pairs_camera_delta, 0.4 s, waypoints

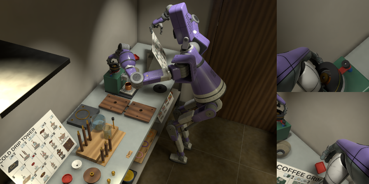R 154 -512 2087, -1 77 64, -97 -16 19, 61, tips 15 9 125, 24 84 125, 7 85 126, -10 41 66. L -190 -212 1958, -1 78 63, 86 33 -40, 76, tips 16 -2 124, 23 -94 125, 6 -93 125, -10 -41 63. Base. Camera 1313, 1 -77 -64

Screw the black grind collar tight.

R: position x=+0 y=+0 z=+0 grip=-1 thumb thumb_x=+0 thumb_y=+0 thumb_z=+0 index index_x=+0 index_y=+0 index_z=+0 ring ring_x=+0 ring_y=+0 ring_z=+0 | L: position x=-1 y=+1 z=-1 rotation rx=+0.3 ry=+40.3 rz=+32.5 grip=-15 thumb thumb_x=-1 thumb_y=-4 thumb_z=+1 index index_x=+0 index_y=+3 index_z=+1 middle middle_x=+0 middle_y=+5 middle_z=+0 ring ring_x=+0 ring_y=+0 ring_z=-3 | base forward=+0 left=+0 turn_left=+0.0
